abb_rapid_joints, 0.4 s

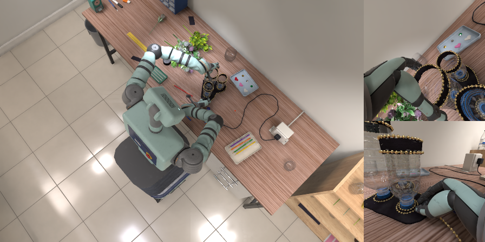R joints 81 1 -116 76 53 -109 -138, 500 67 20, 65 37 -67, 63 -75 20, 4, tips 13 31 104, 18 47 105, 4 47 105. L joints 83 50 -77 95 73 -79 97, 594 134 177, -1 -1 -100, -100 -5 1, 81, tips 13 19 98, 18 -98 99, 4 -98 100. Torso joints 242. Base. Camera -143 -376 1753, 22 23 -95, 75 -67 1
T_ROB_R: MoveAbsJ [81.3,1.0,-115.6,75.8,52.9,-108.7,-138.0], vmax, fine, tool0;
T_ROB_R: g_MoveTo 3.6;
T_ROB_R: Set_thumb [12.9,31.1,104.2];
T_ROB_R: Set_index [18.0,47.4,105.1];
T_ROB_R: Set_middle [3.6,47.2,105.2];
T_ROB_L: MoveAbsJ [82.6,50.1,-76.9,94.6,73.5,-79.5,97.1], vmax, fine, tool0;
T_ROB_L: g_MoveTo 80.6;
T_ROB_L: Set_thumb [12.7,19.4,98.4];
T_ROB_L: Set_index [17.8,-97.9,99.1];
T_ROB_L: Set_middle [3.8,-98.1,100.5];
Set_torso [241.5];
Set_base [0.0,0.0,0.0];

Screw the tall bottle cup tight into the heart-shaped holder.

T_ROB_R: MoveAbsJ [81.0,0.7,-115.8,75.1,52.7,-107.9,-138.3], vmax, fine, tool0;
T_ROB_R: g_MoveTo 4.7;
T_ROB_R: Set_thumb [12.1,30.6,104.4];
T_ROB_R: Set_index [18.1,47.3,105.1];
T_ROB_R: Set_middle [2.7,50.1,107.2];
T_ROB_L: MoveAbsJ [90.2,37.0,-82.9,81.1,94.1,-113.6,150.9], vmax, fine, tool0;
T_ROB_L: Set_thumb [12.9,19.3,98.8];
T_ROB_L: Set_index [18.0,-98.6,98.6];
T_ROB_L: Set_middle [3.8,-98.8,100.0];
